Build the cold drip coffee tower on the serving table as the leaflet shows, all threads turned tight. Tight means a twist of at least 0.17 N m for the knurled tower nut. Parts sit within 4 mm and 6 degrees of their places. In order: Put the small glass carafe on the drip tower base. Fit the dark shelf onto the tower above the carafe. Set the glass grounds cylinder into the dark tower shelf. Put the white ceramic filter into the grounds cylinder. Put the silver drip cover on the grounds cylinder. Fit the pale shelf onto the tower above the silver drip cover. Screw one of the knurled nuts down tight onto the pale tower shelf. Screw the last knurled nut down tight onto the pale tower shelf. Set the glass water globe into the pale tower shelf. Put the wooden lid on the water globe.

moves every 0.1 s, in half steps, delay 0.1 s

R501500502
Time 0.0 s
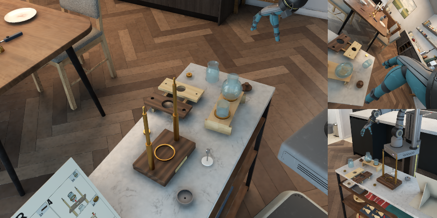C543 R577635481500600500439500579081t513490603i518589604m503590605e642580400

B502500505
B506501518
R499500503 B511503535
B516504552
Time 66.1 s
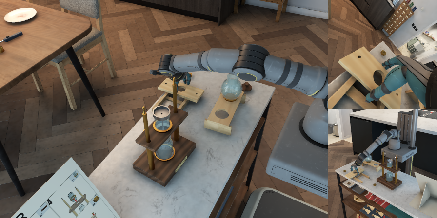C543 R506704497500600500552500585081t512491604i518587605m503587605e553628429

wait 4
R502500498
hold
hold
hold
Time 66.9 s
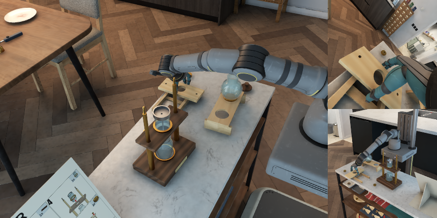C543 R506704496500600500552500586081t512491604i518587605m503587605e553627429

R500498502
hold
Rt500506501i500496501m500497500
Rt500508501i500494501m500495500
R502502500i500494500
Rt500505500i500496500m500495500
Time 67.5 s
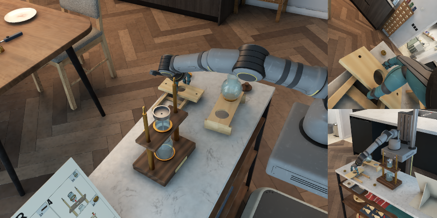C543 R506704496500600500552500585074t513497605i518582606m503584605e553627429

Rt500499500i500501500m500495500
R500500502t500499500i500502500m500495500
Rt500507501i500495501m500498500
Rt501523500i499485501m500495500
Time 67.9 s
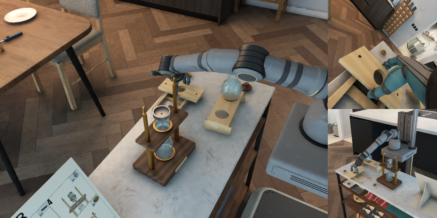C543 R506704496500600500552500585071t513497604i518582606m503580605e553628429

Rt502536497i499477500m501491500
Rt502537495i499477499m501489499
Rt502536495i500476499m501488499
Rm500487499
hold
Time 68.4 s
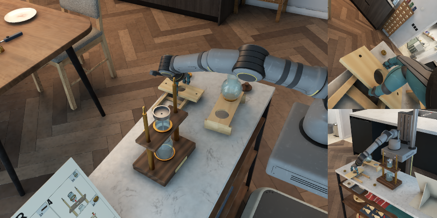C543 R506704496500600500552500585066t513502605i518580606m504580605e553628429

R500490500
R500476500
R498450490500498500500
R494424475500494500500
R488400454500484500500
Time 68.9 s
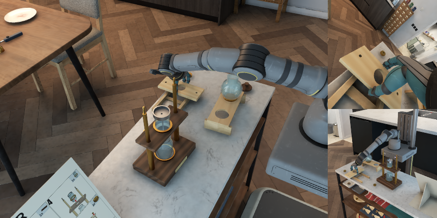C543 R506702496500600500552500586066t513502605i518580606m503580605e554626428

R482382434500472500500
R479374423500460500500
R479370414500450500500
R478370411500442500500
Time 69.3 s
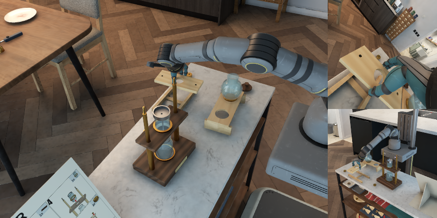C543 R503683486500600500538500592066t513502605i518580606m503580605e560609418

R478372409500436500500
R478374409500432500500
R479376406500428500500
R479376406500426498500
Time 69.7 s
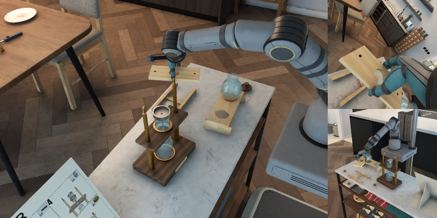C543 R500663472500600500505500600066t513502605i518580606m503580605e572595412

R479376404500426498500
R479376404500426498500
R478380400500426500500
R477388395500426500500
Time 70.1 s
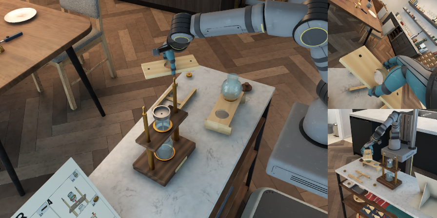C543 R496644457500600500465500594066t513502605i518580606m503580605e584587411

R477402384500430500500
R476424370498434500500
R477448358498440500500
R478476355498450500500
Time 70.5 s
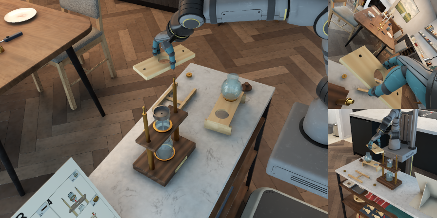C543 R492629438500600500433500574066t513502605i518580606m503580605e590584410

R483500358500462500500
R486520382500476500500
R492534418
R496532456
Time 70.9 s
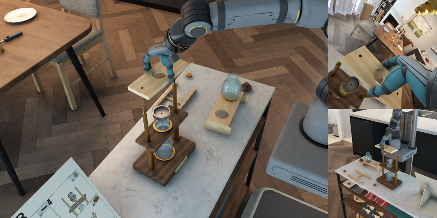C543 R490629417500600501419500559066t513502605i518580606m503580605e591584407

R498524482
R499510496
R500502502498500500500
hold
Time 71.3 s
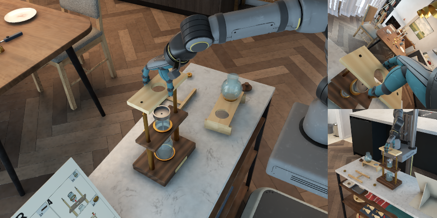C543 R489633413500600501419500558066t513502605i518580606m503580605e590584406

hold
hold
R503500505500498500500
R504500507
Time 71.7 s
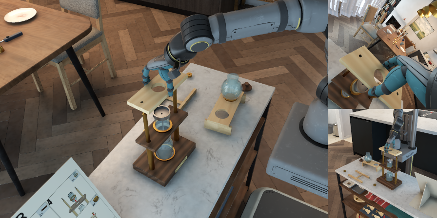C543 R489633413500600500418500558066t513502605i518580606m503580605e591584407

R504500507500498498500
R503502505500498498500
R501504504
R500508502
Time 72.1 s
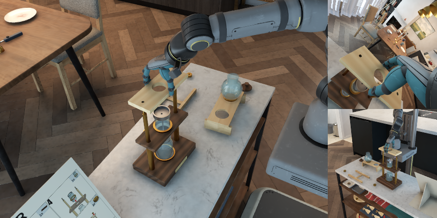C543 R490633413501600500418501557066t513502605i518580606m503580605e591584407

R500508502
R500508502
R500506502
R500506502
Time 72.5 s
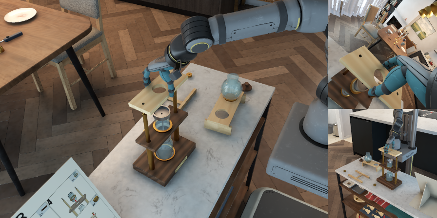C543 R490635413501600500418501557066t513502605i518580606m503580605e591584407

R500508502
R500510502
R500512502
R501514504
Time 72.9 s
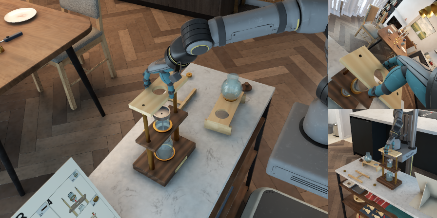C543 R490636413501600500418501557066t513502605i518580606m503580605e591584407

R501514504
R500514502
R500514502
R502514502
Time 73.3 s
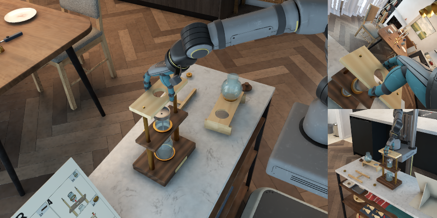C543 R490639413501600500418501557066t513502605i518580606m503580605e590584407

R502512502
R500508502
R500504502
hold
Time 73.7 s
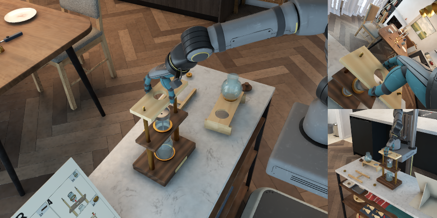C543 R490640413501600500418501557067t513501605i518580606m503580605e590584407

hold
Rt500527498i499482500m500490500
Rt500509500i500494500m500497500
R500500502t500499500i500501500m500501500
R500496502t500499500i500501500m500501500
R500484502t500499500i500502500m500502500
R501468506t500499500i500502500m500502500
R504450526500498500500t500494500i500505500m500505500
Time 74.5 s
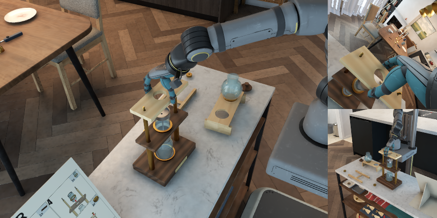C543 R490640413501600500418501557071t513499605i518582605m503582605e590584407

R509440551500496500500t500493499
R516444593500494500500i500502500
R522454630500492502500
R528478656500490500500t500499500
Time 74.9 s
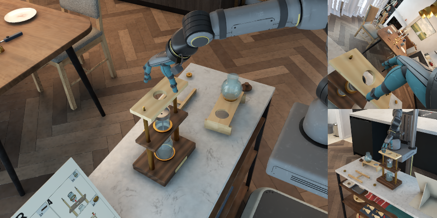C543 R491631422501600500417501555081t513492604i518587605m503587605e593582410

R529502668500488500500
R528532666500486500500
R527556662500486502500
R527578652500486502500
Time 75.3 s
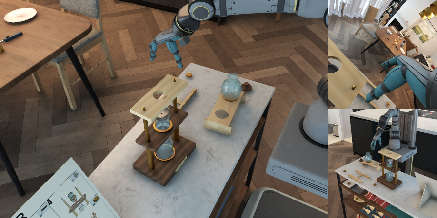C543 R495632446501600500413501549081t513491604i518587605m503587605e595582416

R528594645500484502500
R529604639502484500500
R530610635502484500500
R533614632502484500500
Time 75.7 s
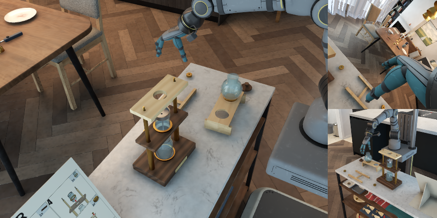C543 R499646469500600500409501542081t513492604i518587605m503587605e590584423

R535614630500484500500
R537614629500484502500
R536614627500484502500
R538616627500484502500
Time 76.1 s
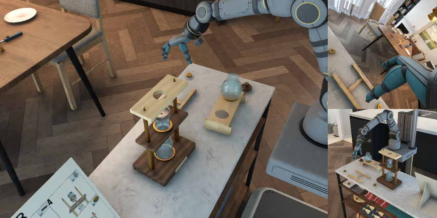C543 R505664489501600500406501534081t513492604i518587605m503587605e584591436

R538616627500486500500
R540616624500486500500e484586604
R539614622500488500500e487596599
R538610617500488502500e492604592
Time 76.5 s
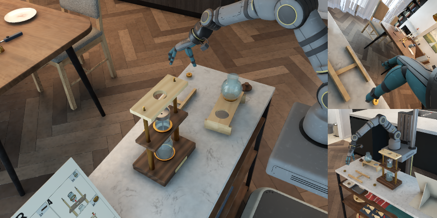C543 R510682508501600499404501527081t513492604i518587605m503587605e581603452

R534600607e498604582
R529580584502494502500
R519556559
R512532534
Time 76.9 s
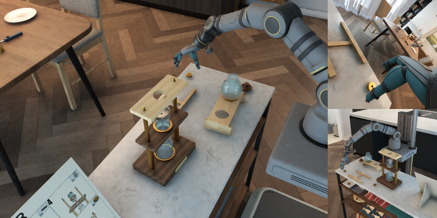C543 R516697524500600500402500522081t513492604i518587605m503587605e581618464

R505514515500498500500
hold
hold
R500500500
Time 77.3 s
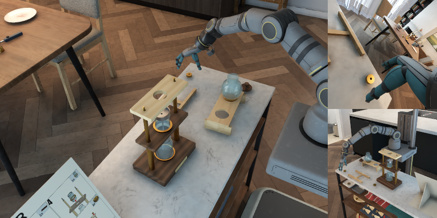C543 R517700527500600500402500521081t513492604i518587605m503587605e581620465

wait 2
R500506498t500506500i500495500m500494500
R499514494t500511500i500490500m500489500
R500528490t500513500i500489500m500488500
R499540488502500502500t500512500i500489500m500488500
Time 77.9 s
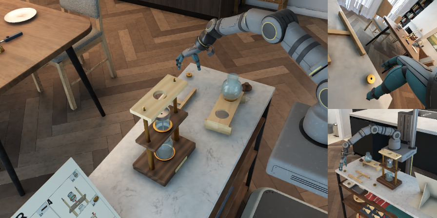C543 R516701527500600500402500521068t513499604i518579606m503580605e581621465

R500540492t500511500i500489500m500488500
R501534494t500509500i499495500m500497500
R500520498500500500500t500501500i499500500m500499500
Rt500502500i500497500m500497500
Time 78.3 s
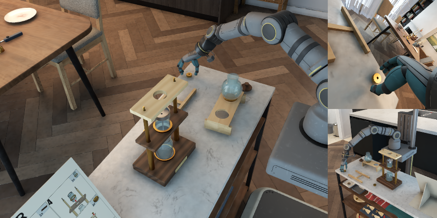C543 R516707526500600501402500521045t513511604i518569606m503569605e581623466

Rt500511499i500491499m500494499
R500502500t500501500i500499500m500498500
Rt500505500i500497500m500498500
Rt500496500i500502500m500500501
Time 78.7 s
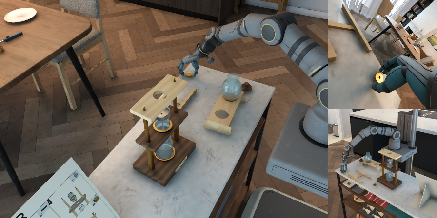C543 R516708526500600500402500521037t513516604i517565605m503566605e581623466

hold
Rt500501500i500497500m500498500
Rt500504500i500495500m500494500
R500500500
Rt500504500i500495500m500495500
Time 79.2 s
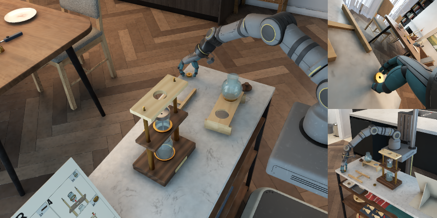C543 R516708526500600500402500521033t513516604i517562605m503562606e581623466

Rt500504500i500495500m500494500
Ri500495500m500494500
Rt500504500i500495500m500494500
Rt500504500i500495500m500494500
